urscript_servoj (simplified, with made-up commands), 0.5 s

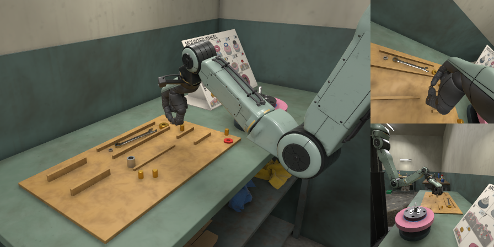R joints -9 15 105 -11 -84 16, 659 69 87, 2 0 -100, 99 -17 2, 0, tips 22 41 129, 25 67 131, 8 53 78, -13 50 69. Torso joints 693. Base. Camera -116 556 493, 75 -52 -41, -57 -83 0
servoj([-0.1548, 0.2618, 1.8377, -0.1938, -1.4619, 0.2815])
rq_move(254)
set_thumb([0.022, 0.041, 0.129])
set_index([0.025, 0.067, 0.131])
set_middle([0.008, 0.053, 0.078])
set_ring([-0.013, 0.050, 0.069])
set_torso([0.693])
set_base([0.000, 0.000, 0.0000])

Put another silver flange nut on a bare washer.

servoj([0.1514, 0.2790, 1.8749, 0.0498, -1.5001, -0.0680])
rq_move(255)
set_thumb([0.023, 0.045, 0.127])
set_index([0.026, 0.064, 0.129])
set_ring([-0.013, 0.050, 0.070])
set_base([0.000, 0.000, -0.0004])
